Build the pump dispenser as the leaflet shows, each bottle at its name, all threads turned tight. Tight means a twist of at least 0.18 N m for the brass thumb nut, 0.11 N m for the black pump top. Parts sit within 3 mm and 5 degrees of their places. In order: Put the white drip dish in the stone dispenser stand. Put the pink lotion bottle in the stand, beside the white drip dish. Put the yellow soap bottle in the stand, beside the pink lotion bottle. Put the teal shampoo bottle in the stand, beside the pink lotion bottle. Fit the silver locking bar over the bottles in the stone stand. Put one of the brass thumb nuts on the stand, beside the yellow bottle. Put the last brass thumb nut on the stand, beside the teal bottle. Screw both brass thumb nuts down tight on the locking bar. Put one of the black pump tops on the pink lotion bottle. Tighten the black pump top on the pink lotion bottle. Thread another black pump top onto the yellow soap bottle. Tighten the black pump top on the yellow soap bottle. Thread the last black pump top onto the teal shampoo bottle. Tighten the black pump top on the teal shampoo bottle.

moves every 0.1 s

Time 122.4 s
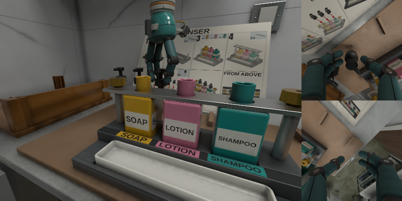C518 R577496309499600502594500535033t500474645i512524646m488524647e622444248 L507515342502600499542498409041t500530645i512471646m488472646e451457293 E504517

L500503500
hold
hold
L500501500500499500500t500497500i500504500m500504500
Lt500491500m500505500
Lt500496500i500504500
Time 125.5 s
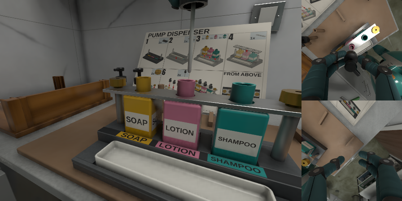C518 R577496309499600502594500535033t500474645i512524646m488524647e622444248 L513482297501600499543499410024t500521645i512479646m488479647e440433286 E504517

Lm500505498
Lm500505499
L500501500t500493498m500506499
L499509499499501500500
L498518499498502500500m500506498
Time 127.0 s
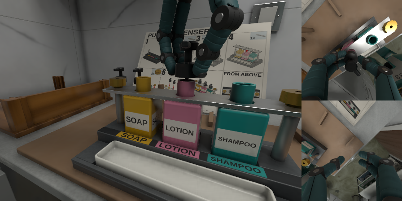C518 R577496309499600502594500535033t500474645i512524646m488524647e621444248 L513504297501600497542497409025t500522645i512479646m488479646e438443290 E504517

L499502502496500498500
L498503503492500496500
L498504503
L499503501
L501502498
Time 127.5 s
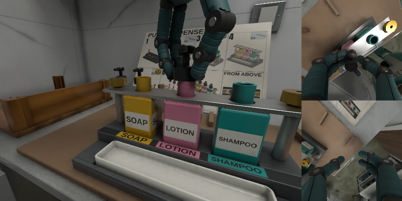C518 R577496309499600502594500535033t500474645i512524646m488524647e622444248 L512505298505599490542489410025t500521645i512479646m488479646e436446291 E504517

L502501497501500501500
L502501496502500501500i500505499
L501501496502500501500t500492497i500506498m500508498
L501501498503500502500t500491497
L501501499504500502500
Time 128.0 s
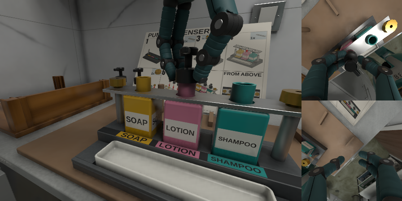C518 R577496309499600502594500535033t500474645i512524646m488524647e622444248 L513505296502600494542494409025t500521645i512479646m488479646e438445291 E504517

L500501500504500502500t500494498i500505498m500506498
L500501501504500502500
Li500505499
L500501501501500500500t500493498
L499500501
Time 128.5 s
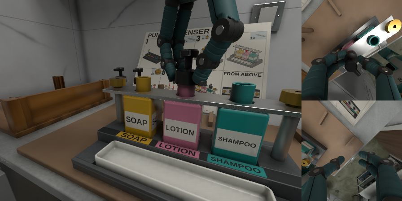C518 R577496309499600502594500535033t500474645i512524646m488524647e621444248 L513506297500600499542499409025t500521645i512479646m488479646e439444290 E504517

Lt500492497m500507498
hold
hold
L500501500500499500500t500493498
L500501500500498500500
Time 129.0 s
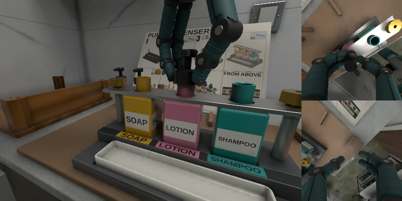C518 R577496309499600502594500535033t500474645i512524646m488524647e621444248 L513506297500600499543499410025t500521645i512479646m488479646e439444290 E504517

L500503500
L500504500
L500503500
L500501500500503500500
L500502500500517500500t500491497i500507498m500508498
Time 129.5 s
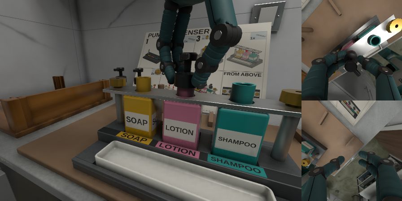C518 R577496309499600502594500535033t500474645i512524646m488524647e622444248 L513507297500600499539499408025t500521645i512479646m488479646e439444290 E504517

L500502500500532500500
L500501500500539500500t500489497i500508498m500509498e499504501
L499501500500538500500t500489496i500508497
L499501500500524500500
L500501500500509500500t500491497i500506498m500508498
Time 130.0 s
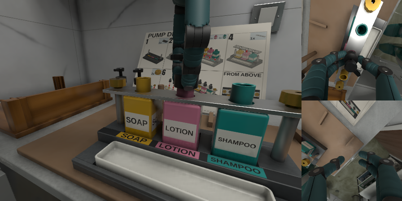C518 R577496309499600502594500535033t500474645i512524646m488524647e621444248 L512507297500600499485499401024t500521645i512480646m488479646e438447291 E504517

Lt500490497i500507498
Lm500509497
Lt500492497i500506498m500507498
Lt500497499i500502499m500502499
Lt500501500i500499500m500499500
Lt500502500i500498500m500498500
Lt500503500i500497500m500497500
Lt500504500i500496500m500496500
hold
L500500500m500497500
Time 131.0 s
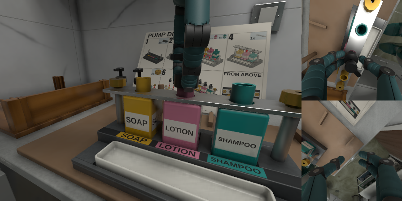C518 R577496309499600502594500535033t500474645i512524646m488524647e621444248 L512507297500600499484499401034t500526645i512475646m488475646e438447291 E504517

L500498500500496500500t500502500i500498500
L500489500500477500500
L501479500500456500500
L501472500500446500500
L501471500500444500500e502474490
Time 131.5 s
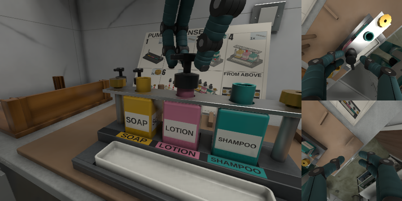C518 R577496309499600502594500535033t500474645i512524646m488524647e621444248 L513500297500600499538499407037t500528645i512473646m488473646e439441289 E504517

L500479501500444500500e502476490
L500488501499444500500e502481491
L500494501500444500500
L500498500500444501500
L500501500500444500500
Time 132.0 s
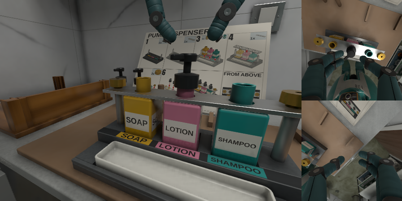C518 R577496309499600502594500535033t500474645i512524646m488524647e621444248 L513493297500600499599500487037t500528645i512473646m488473646e440431284 E504517

L500500501500444500500e503486492
L500500501500444500500
L500499500500444500500
L499500500500444500500e503485490
L499500501500444500500
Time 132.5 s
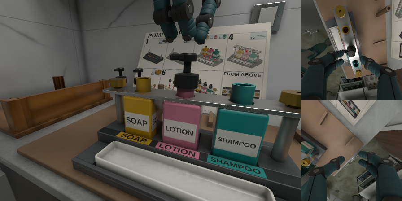C518 R577496309499600502594500535033t500474645i512524646m488524647e621444248 L513493297501600499561501580037t500528645i512473646m488473646e441423280 E504517

L499501500500444500500
L499504500500444500500e507484488
L499512500500444500500
L499520500500444500500
L499522499500444500500
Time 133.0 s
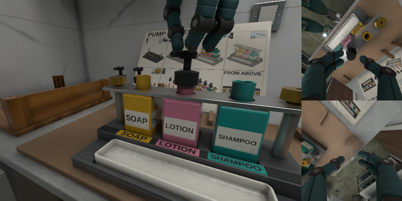C518 R577495309499600502594500535033t500474645i512524646m488524647e622444248 L512497297501600499461501592037t500528645i512473646m488473646e445416274 E504517

L499524499500444500500
L500519499500444500500
L500513499500448500500
L500506500500468500500
L499502500500488500500
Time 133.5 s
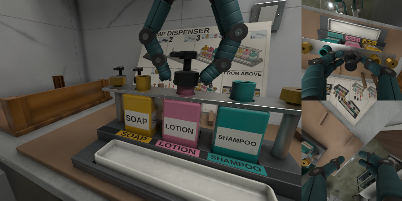C518 R577495309499600502594500535033t500474645i512524646m488524647e622444248 L512506297501600499404501528037t500528645i512473646m488473646e452412270 E504517

hold
hold
L501500500t500497500i500503500m500504500
L501501500i500504500m500505500
L501501500t500496500
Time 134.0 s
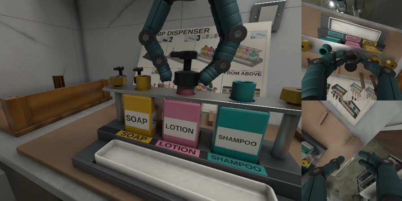C518 R577495309499600502594500535033t500474645i512524646m488524647e622444248 L512506297501600499403501524033t500526645i512475646m488476646e452412270 E504517

Lt500496500i500504500m500505500
Li500504500
Lt500501500i500499500m500501500
Lt500494498i500504499m500505498
Lt500487496i500508498m500510497
hold
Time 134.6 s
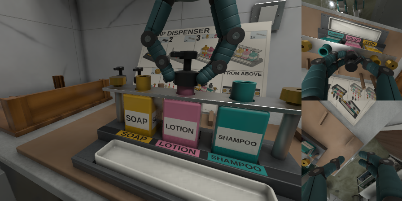C518 R577495309499600502594500535033t500474645i512524646m488524647e622444248 L512507297501600499403501524027t500523645i512479646m488479646e453412270 E504517

L500500500500504500500
L500500500500524500500i500507498m500510497
L500500501500545500500t500491497m500509497
L500501501500555500500i500506498e488513514
L501501501500557500500t500492497m500508497
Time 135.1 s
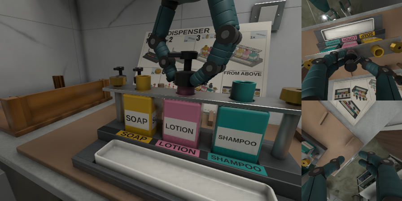C518 R577495309499600502594500535033t500474645i512524646m488524647e622444248 L512507297501600499423501564025t500521645i512480646m488479646e449416274 E504517

L501500500500557500500
L501501500500557500500t500490497i500507498m500509498
L501501500500557500500t500488496i500508498m500510497
L501500500500557500500t500486495i500509497m500511496
L501501500500557500500t500485495i500511497m500513496e495514509
